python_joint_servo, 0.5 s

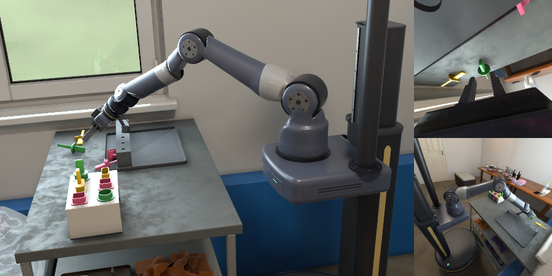R joints 38 74 44 41 22 128, 706 -439 67, 69 -24 -68, 33 95 0, 33. Torso joints 519. Base. Camera 588 1259 683, -17 -92 -36, -98 20 -4
arm.servo_j([0.666, 1.288, 0.770, 0.716, 0.378, 2.232])
arm.gripper.move(0.033)
torso.move(0.519)
base.move(0.000, 0.000, 0.000)

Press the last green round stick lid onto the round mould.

arm.servo_j([0.661, 1.311, 0.740, 0.683, 0.380, 2.268])
